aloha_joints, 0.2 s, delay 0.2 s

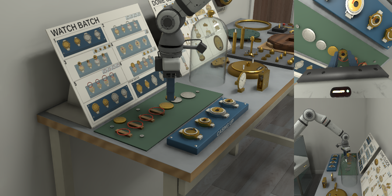R joints -36 40 94 0 46 -16, 530 339 67, -1 -1 -100, -79 61 0, 29. Torso joints 530. Camera -326 1073 565, 73 -55 -41, -61 -80 -1
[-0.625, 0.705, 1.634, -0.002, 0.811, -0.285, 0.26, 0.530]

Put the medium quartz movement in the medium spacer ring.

[-0.780, 0.616, 1.801, 0.008, 0.735, -0.584, 0.20, 0.530]
